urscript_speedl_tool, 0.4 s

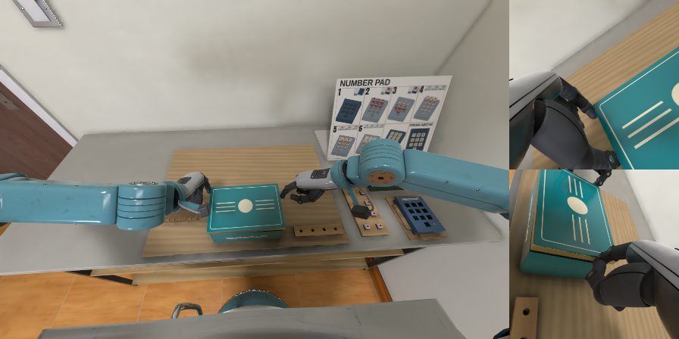R 141 448 241, 3 100 -7, -85 7 52, 0, tips 33 78 94, 29 109 121, 5 40 64. L -135 447 246, 20 98 3, 6 2 -100, 32, tips 15 -14 124, 15 -79 126, 7 -43 74. Base. Camera 1350, 0 78 62, 100 0 0

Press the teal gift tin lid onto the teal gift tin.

speedl(in_tool([0.001, -0.003, 0.008, 0.00, 0.00, 0.00]), a=5) # right
rq_move(255) # right
set_thumb([0.000, 0.000, 0.000]) # right
set_index([0.000, 0.000, 0.000]) # right
set_middle([0.000, 0.000, 0.000]) # right
speedl(in_tool([0.000, 0.002, 0.005, -0.01, -0.01, 0.01]), a=5) # left
rq_move(173) # left
set_thumb([0.000, 0.000, 0.000]) # left
set_index([0.000, 0.000, 0.000]) # left
set_middle([0.000, 0.000, 0.000]) # left
set_base([0.000, 0.000, 0.000])
